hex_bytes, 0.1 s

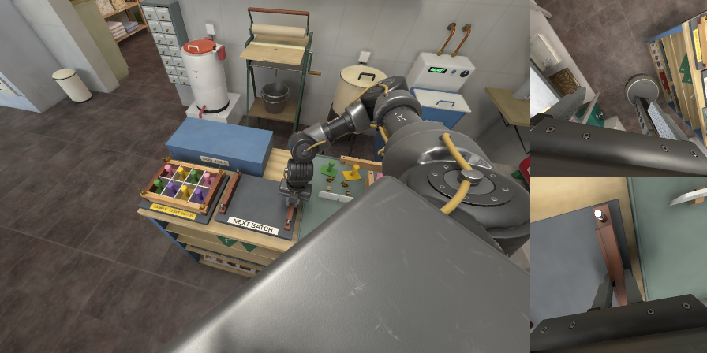R 107 692 394, -1 100 0, 97 1 -25, 20. L -603 249 -64, 0 100 0, 81 0 59, 110. Base. Head -36 53. Camera 1608, 0 80 61, 100 0 0

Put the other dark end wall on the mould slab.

800800800800800800B52800800800800800800000800800800800800
